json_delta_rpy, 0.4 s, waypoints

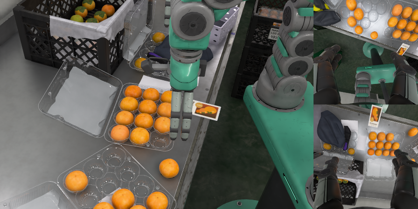R 454 -279 335, 0 0 -100, 23 97 0, 126, tips 0 -75 146, 12 74 147, -12 74 147. L 517 122 319, 0 0 -100, -19 -98 0, 119, tips 0 69 146, 12 -67 147, -12 -67 147. Camera 680 653 866, -15 -70 -70, -99 16 5

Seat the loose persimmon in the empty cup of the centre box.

{"right": {"position": {"x": 0.2, "y": 0.0, "z": 0.0}}, "left": {"position": {"x": -5.4, "y": -21.9, "z": -82.8}, "rotation": {"roll": 0.1, "pitch": 0.2, "yaw": 13.3}, "grip": 0.71, "thumb": {"thumb_x": 0.0, "thumb_y": -11.6, "thumb_z": 0.0}, "index": {"index_x": 0.0, "index_y": 18.4, "index_z": -0.1}, "middle": {"middle_x": 0.0, "middle_y": 18.4, "middle_z": -0.1}}}
